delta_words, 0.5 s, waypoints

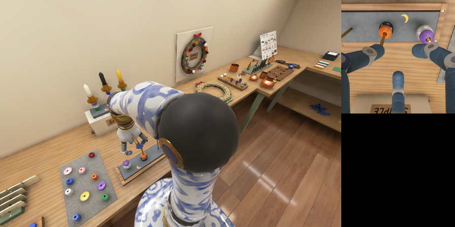R -165 517 329, -1 100 1, -99 -1 -12, 43, tips 0 -29 146, 26 15 146, -26 15 146. Base. Camera 682, 0 69 72, 100 0 0

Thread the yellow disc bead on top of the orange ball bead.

R left 155 down 71 near 114 tipaway 0 open 1t500500500i501500500m500500500 B500500500
